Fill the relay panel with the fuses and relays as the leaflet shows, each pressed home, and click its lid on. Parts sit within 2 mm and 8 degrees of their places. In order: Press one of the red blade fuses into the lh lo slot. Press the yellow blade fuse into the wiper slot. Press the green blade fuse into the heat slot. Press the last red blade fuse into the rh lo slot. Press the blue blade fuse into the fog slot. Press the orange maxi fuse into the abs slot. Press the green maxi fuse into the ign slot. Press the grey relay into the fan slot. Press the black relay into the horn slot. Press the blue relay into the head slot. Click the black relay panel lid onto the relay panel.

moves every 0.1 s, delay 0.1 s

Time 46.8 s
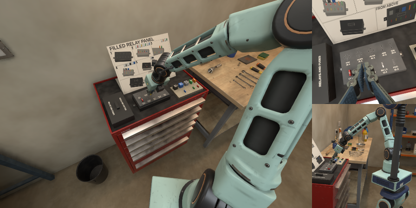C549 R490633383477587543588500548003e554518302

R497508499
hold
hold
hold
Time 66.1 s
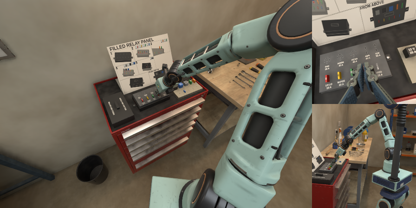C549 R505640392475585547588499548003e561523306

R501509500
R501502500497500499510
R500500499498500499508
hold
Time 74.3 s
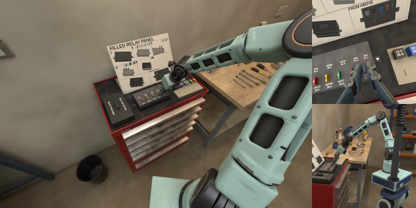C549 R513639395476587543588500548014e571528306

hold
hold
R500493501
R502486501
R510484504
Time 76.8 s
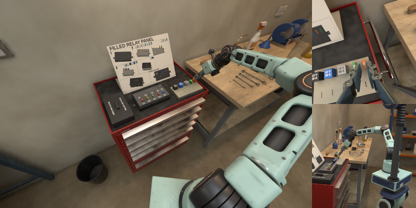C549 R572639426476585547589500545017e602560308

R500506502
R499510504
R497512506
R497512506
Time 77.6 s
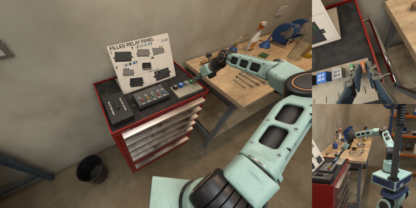C549 R570646429476585547589500545017e601564311

R500500500501500499483
hold
R500500500500500500500
hold
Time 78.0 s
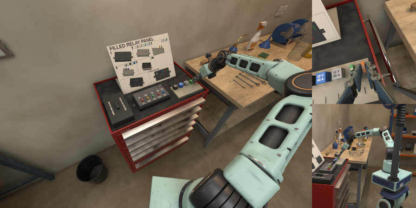C549 R571646429477585548589499545008e601564311

R500500500
hold
hold
hold
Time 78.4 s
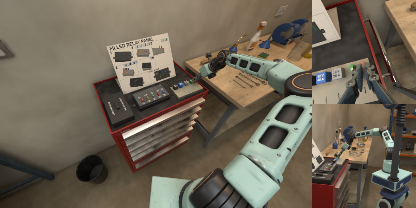C549 R570646429476585548589499545008e601564311

R500492500
R499483500
R496478498
R490477496
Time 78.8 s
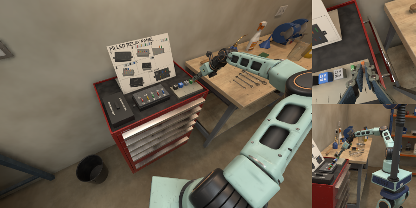C549 R570641429477585548589499545007e600561310

R477478491
R464481486
R456485484500499500500
R454488483
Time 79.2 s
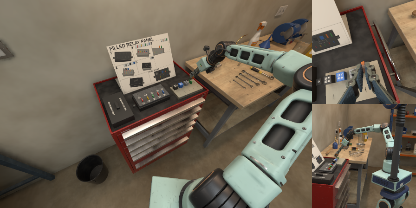C549 R559632424477585548589499545007e596551308

R452491482
R452493482499499500500e479475499
R453495482e477476501
R452497482e477479501
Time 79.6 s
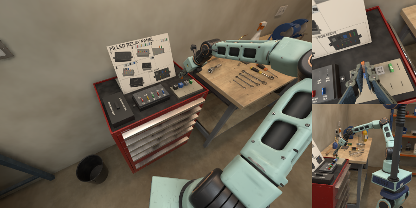C549 R538628417476585548589499546007e587540307

R451498482500499501500e475481502
R452500482
R454502482499499500500
R456504483
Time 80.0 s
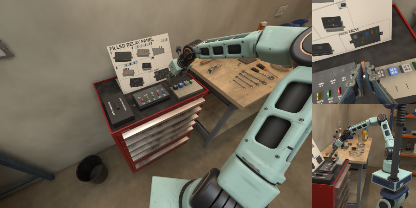C549 R517628409475585547588499547007e575532308

R465506487500499500500
R474509490
R486511495
R495512499
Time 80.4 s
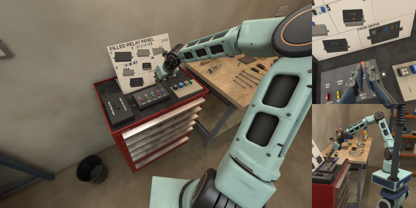C549 R503631404475585547588499548007e567529310

R499508500
hold
hold
hold
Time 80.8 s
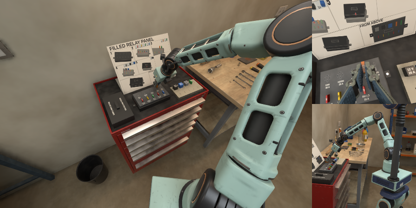C549 R503634404475585547588499548007e566529311

R501502500
R501505500
R500506500
R500507501
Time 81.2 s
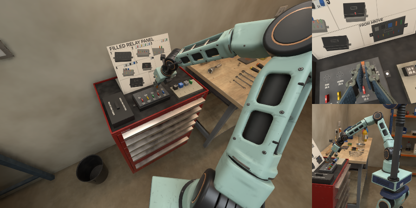C549 R503635404475585547588499548007e566530311

R500507500
R500507500
R500509499
R501511499
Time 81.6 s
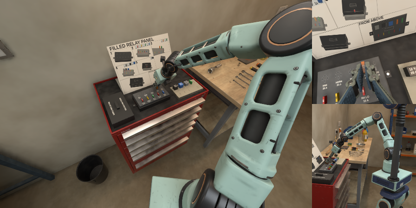C549 R503637404475584547588499548007e565530313

R501512499
R501515499
R501517500
R501517499
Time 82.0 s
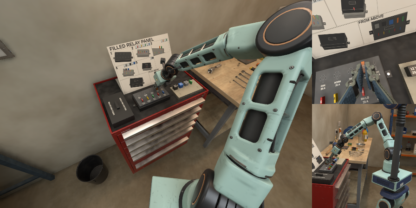C549 R503639405475584548588499548007e564530314

hold
hold
R501509500
R501502500497500500510
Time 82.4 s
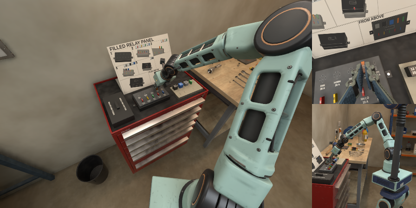C549 R502639405475584548588499548007e564530314

R501501500
R500498500
hold
hold
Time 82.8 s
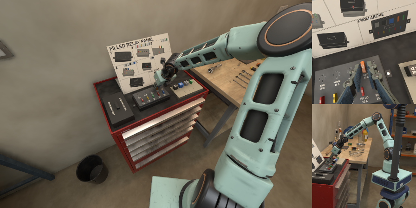C549 R503639404475585546588500548018e565531313

hold
R500492500
R501484500
R507482502
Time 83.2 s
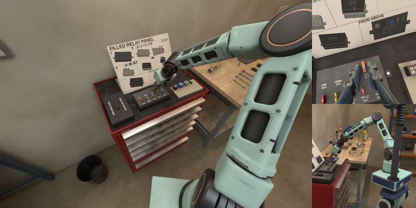C549 R503635404475585546588500548018e567530312

R515486504
R528490507500501500500
R540493510
R547497512
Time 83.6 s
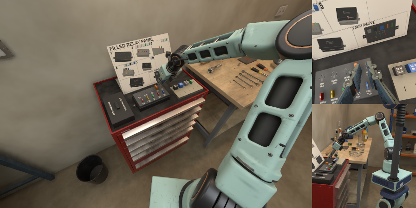C549 R517630407475585547588499548018e575531308

R549500512
R550501513500501500500
R550502513
R550504513
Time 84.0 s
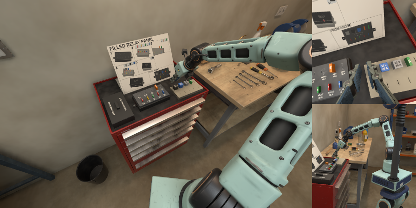C549 R539631412476585547588500547018e588539305

R550506514500501500500
R549507515
R547508515501501500500
R539510514
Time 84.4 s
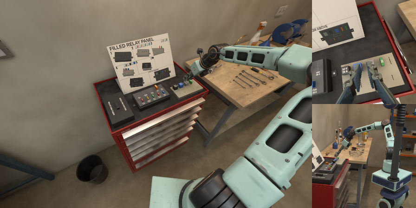C549 R557634418476585547589500546018e598550304

R528511512
R516511510
R506511508
R500507504
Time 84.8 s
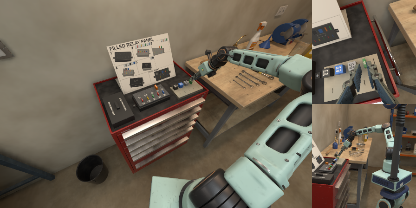C549 R565639422476585547589500546018e601556306

hold
hold
hold
R500503502
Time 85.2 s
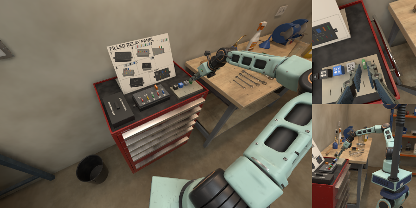C549 R565639422476585547589499546018e601556306

R499505503500501500500
R498509504
R497512505
R497513506
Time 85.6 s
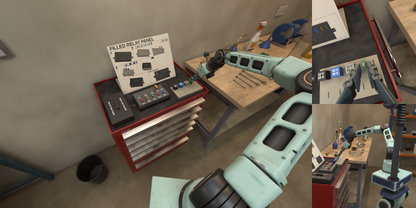C549 R564643424476585548589499545018e600558308

R497511505
R499506502
hold
R500500500
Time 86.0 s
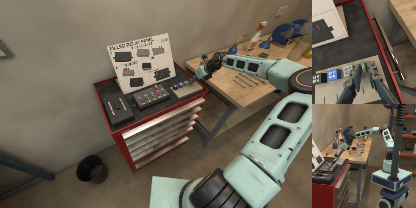C549 R564646425476585548589499545018e600560310

R500500500500500500482
hold
hold
hold
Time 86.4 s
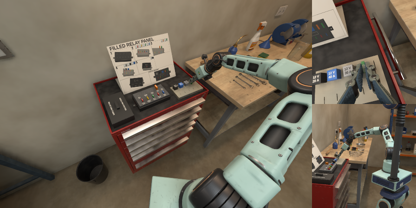C549 R564646425476585548589499545008e600560310

hold
hold
hold
hold
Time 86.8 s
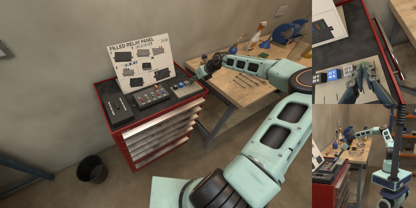C549 R564646425476585548589499545008e600560310

R500491500
R499482500
R494475498
R486474496
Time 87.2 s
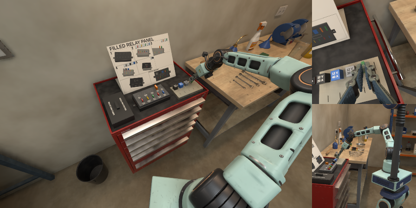C549 R563639425476585548589499545008e599557309

R472476490
R458479486499499500500
R451484484
R449489483500498500500e476472499
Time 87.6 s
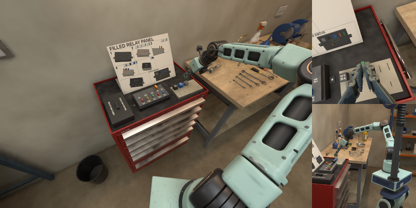C549 R547630420476585547589499546008e593546307

R448493482e475474500
R447495482
R447498483499499500500
R450502484
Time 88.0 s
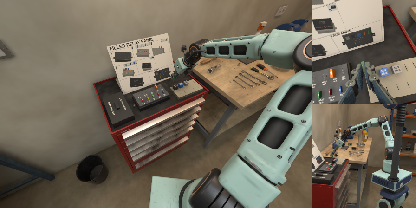C549 R524628413476585547588499547008e581536308

R458506486
R468509489
R482512494
R493514498
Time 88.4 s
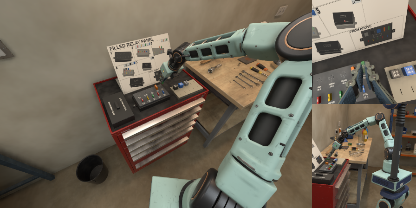C549 R510631408476585547588499547008e572532311

R498509500
hold
R500500499
hold
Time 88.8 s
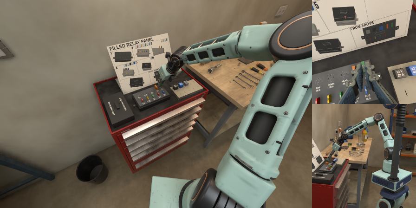C549 R510634408475585547588500547008e571532312

hold
R500502500500499500500
R500505500
R501507500
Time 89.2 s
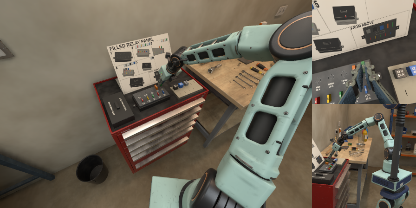C549 R510635408475585546588500548008e572533312

R500507500
R500506500
R500507500
R500509499
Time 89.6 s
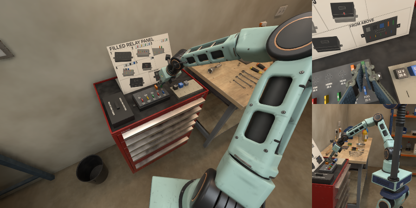C549 R510637408475585547588499548008e571534313

R501511499
R501512499
R501514499
R501515499
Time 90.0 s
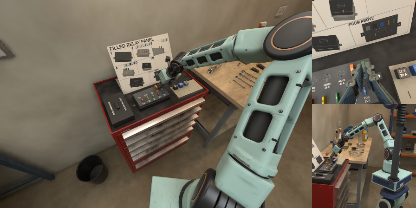C549 R509639408475584548588499548007e570533314

R501517499
R501518500
hold
hold
R501510500
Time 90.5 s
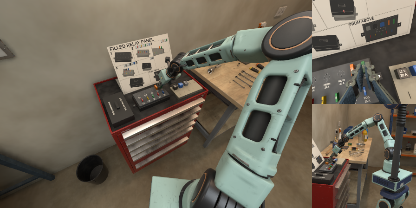C549 R509639409475584548588499548007e570534315

R501502500498500500510
R501501500498500500500
hold
hold
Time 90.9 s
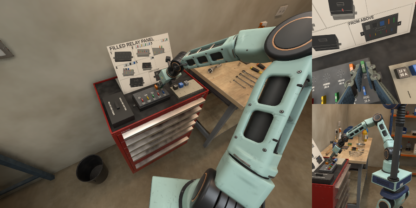C549 R510639408475585546588500548018e571534313

R500499500
hold
hold
hold
R500491500
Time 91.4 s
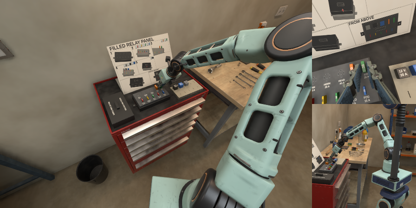C549 R510639408475585546588500548018e571534313

R502483500
R509481501
R519485502500500500514
R534490505500501500500
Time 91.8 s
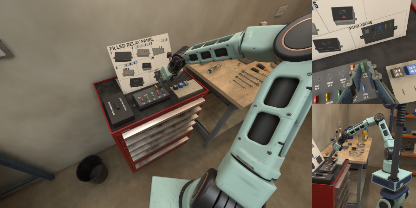C549 R514632408475585546588500548019e575533310

R546495507
R553499508499501500500
R555502509
R553506510500501500500
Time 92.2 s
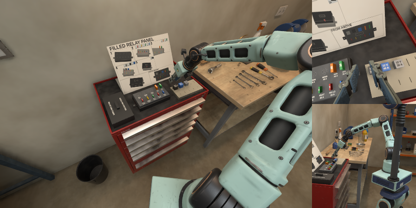C549 R535631411476585546588500547032e588539305

R552509511
R545511511500501499500
R534513510
R519514509
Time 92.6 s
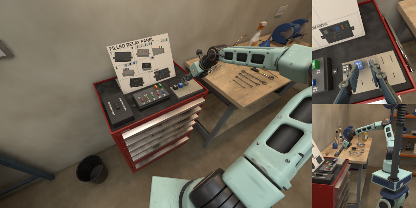C549 R556636416477586546589500546032e597548303

R507512508
R501507505
hold
R500500500
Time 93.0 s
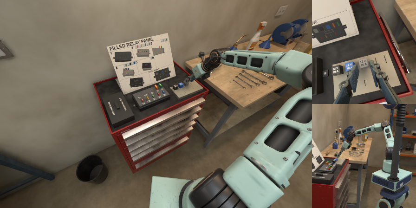C549 R556639417477586546589499546032e598551305

hold
hold
R499502501
R498505503
R497509505
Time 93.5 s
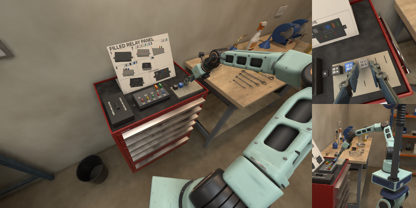C549 R556640418477586546589499546032e597551306

R497511505
R498510505
R498509505
hold
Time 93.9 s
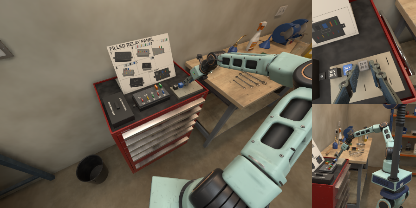C549 R555644420477586546589499546032e597554309

R499502501
hold
R500500500500500501468
hold
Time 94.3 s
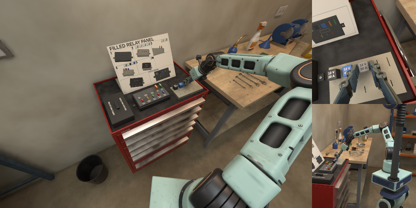C549 R555645421476585546589500546027e597554309

hold
hold
hold
hold
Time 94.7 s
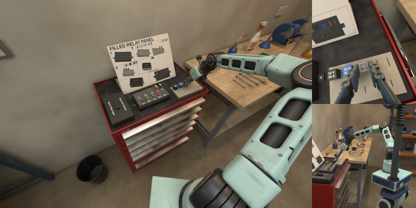C549 R555645421476585546589500546026e597554309

hold
hold
R500491500
R499482499
